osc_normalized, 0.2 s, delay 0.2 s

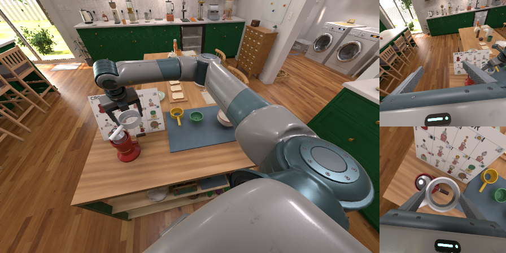R 650 -67 287, 29 -2 -96, -4 -100 1, 101. L 562 324 616, 85 -23 -47, -27 -96 -3, 128. Base. Head -36 48. Camera 119 -44 722, 54 -39 -75, -59 -81 0

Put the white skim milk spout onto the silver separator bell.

[0.045, 0.120, -0.050, 0.000, 0.000, 0.016, -0.43, 0.000, 0.000, 0.000, 0.000, 0.000, 0.000, -1.00, 0.000, 0.000, 0.000, 0.000, 0.000]
